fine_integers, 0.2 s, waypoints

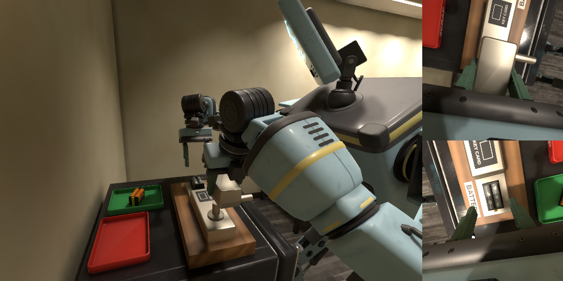R 519 -180 140, 0 35 -94, 100 3 1, 59. L 511 67 180, 2 -38 -92, -100 -3 0, 49. Base. Camera 659 459 413, -27 -92 -28, -96 27 4
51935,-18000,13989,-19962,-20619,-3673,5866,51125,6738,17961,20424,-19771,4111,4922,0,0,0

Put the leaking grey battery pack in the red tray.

51940,-17544,12507,-19954,-20610,-3679,5674,51143,6710,17977,20426,-19769,4121,3975,-1,2,0
